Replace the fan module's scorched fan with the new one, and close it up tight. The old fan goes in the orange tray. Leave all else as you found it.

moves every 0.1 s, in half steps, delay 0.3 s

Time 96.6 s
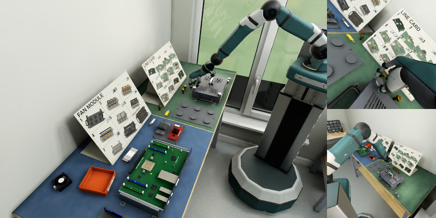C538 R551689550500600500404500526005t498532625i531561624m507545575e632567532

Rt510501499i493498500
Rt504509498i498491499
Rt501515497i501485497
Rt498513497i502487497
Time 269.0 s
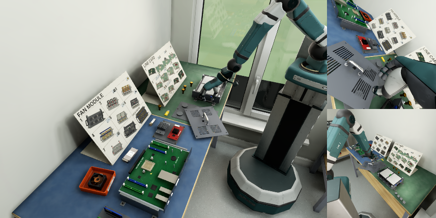C538 R564681500499600504400500490027t515526624i521568625m505569625e636552505

R494540475t500498501i500502501
R500526491i500503501
hold
hold
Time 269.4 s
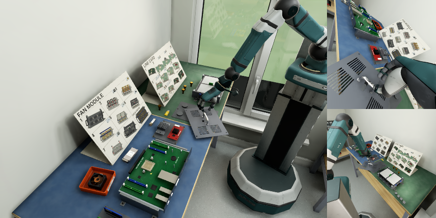C538 R560687486499600505402500480022t515529624i521565624m504567625e631559499

hold
R500510500
R502522501
R502524501500500500500
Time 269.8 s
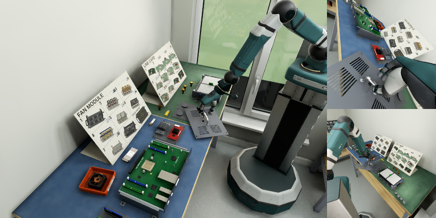C538 R560690485499600504402500480025t515527625i521567625m504567625e631560499

R500522500
R500512500
hold
hold
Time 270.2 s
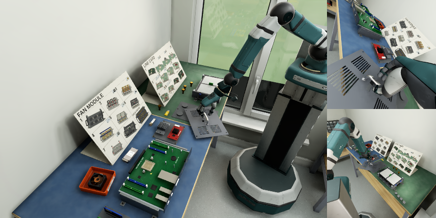C538 R560694485499600504402500480025t515527625i521567625m504567625e629564499

Rt500506500i500495500m500496500
hold
Ri500495500m500495500
Rt500505500i500495500m500495500
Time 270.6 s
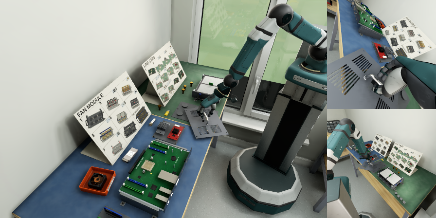C538 R560695485499600504402500480024t515528625i521567625m504567625e628564499

Rt500505500i500495500m500495500
Ri500495500m500495500
Rt500505500i500494500m500495500
Rt500500499i500499500m500495500
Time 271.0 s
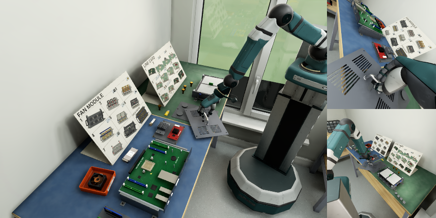C538 R560695485499600504402500480010t515535625i521560626m504560625e628564499

Rt500504499i500497499m500499500
Rt501512496i499493497m500498498
Rt502520493i499488495m500496497
Rt502521492i499487495m500494497
hold
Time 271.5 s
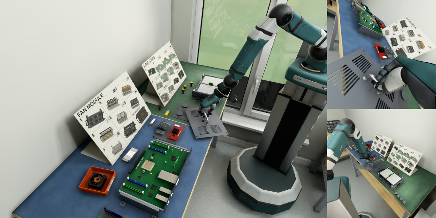C538 R560695485499600504402500480006t516536625i521557626m504557625e629564499

hold
R500486500
R498472499i499487495
R500454500
R501438503
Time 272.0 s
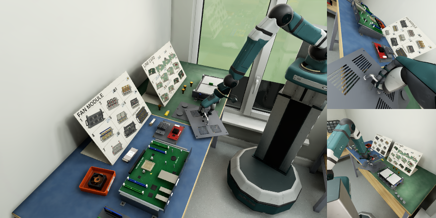C538 R560695485499600504402500480005t516537624i521557625m504557625e629563499

R505422513500502500500
R507420530500506500500
R515448556500512500500
R521480579501516498500
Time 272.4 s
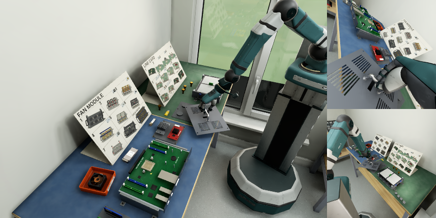C538 R560684486499600504402500480005t515537624i521557626m504557625e635554500

R522496591501516498500
R523498594502518501500
R525498595500518500500
R527498595501520498500
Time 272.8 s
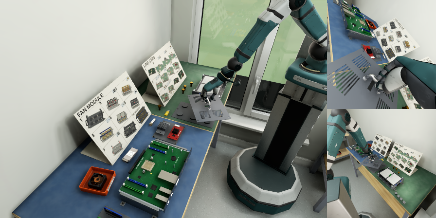C538 R564675499500600504401500489005t515537624i521557626m504557625e641547507

R524498596501520498500
R524500596502520501500
R527500595502520501500
R527498595503520499500
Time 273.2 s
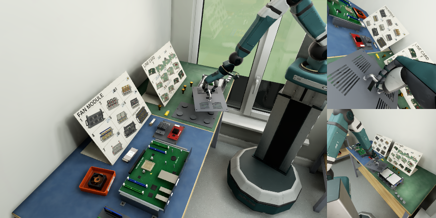C538 R570674519500600504400500504005t515537624i521557626m504557625e643545516

R524498596501520498500
R526498597501520498500
R526498597503520499500
R526498593502518501500
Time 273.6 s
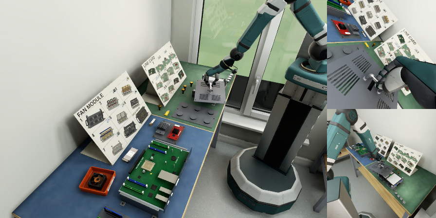C538 R575674539501600505402500519005t515537624i521557626m504557625e645545525

R524502583502516501500
R519506567500514500500
R512516544500508500500
R507522521
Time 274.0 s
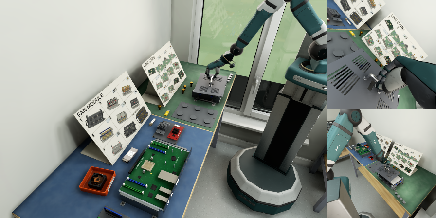C538 R580675559502600505406500533005t515537624i521557626m504557625e648545534

R503514508500500500500
R501504503500500500500
hold
hold
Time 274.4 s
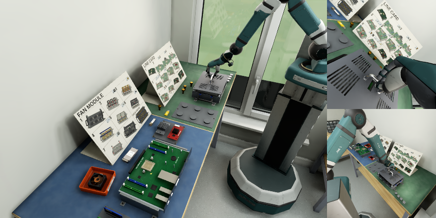C538 R582678566502600505408500538005t515537624i521557626m504557625e646548537

R500500500502500501500t501519493m500493497
R500502500501500503500
R503504499501502503500
R503506499501500503500
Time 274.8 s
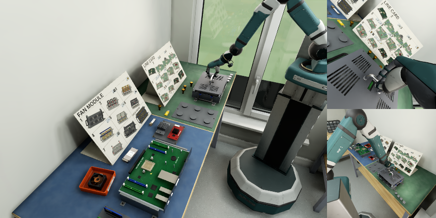C538 R582679566502600505408500538005t515537624i521557626m504557625e646548537

R500508500501500503500
R500508500501500503500
R500508500
R501506498
